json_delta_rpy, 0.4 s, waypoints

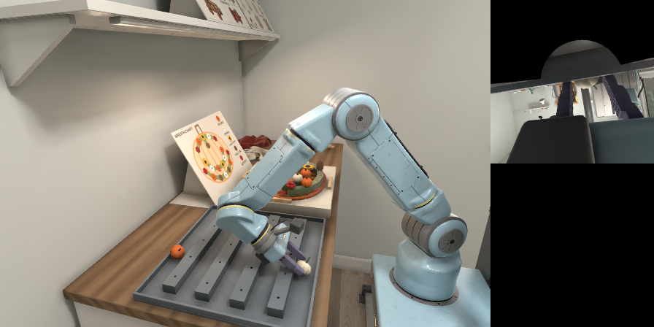R 372 219 897, -74 -4 -67, 5 -100 0, 42. Base. Camera 291 802 1363, 30 -89 -34, -95 -31 -4

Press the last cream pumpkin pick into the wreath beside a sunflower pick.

{"arm": {"position": {"x": -6.1, "y": -1.7, "z": -9.6}, "rotation": {"roll": -0.1, "pitch": -0.1, "yaw": 0.0}}, "base": {"forward": 0.0, "left": -0.2, "turn_left": 0.0}}
